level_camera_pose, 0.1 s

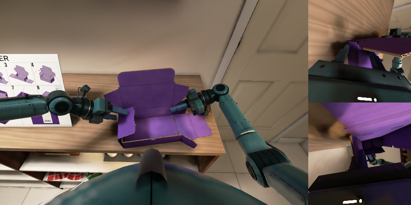R 83 475 396, -93 34 -12, 13 0 -99, 3. L -141 446 338, 64 70 31, 76 -64 -13, 61. Base. Head -1 48. Camera 525, 0 74 67, 100 0 0
R521619349407534488513500401003 L465611335564570531576436487061 B500500500 E500500

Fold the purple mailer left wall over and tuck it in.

R521619349407534488512500401000 L468612335553577536584447489061 E499500
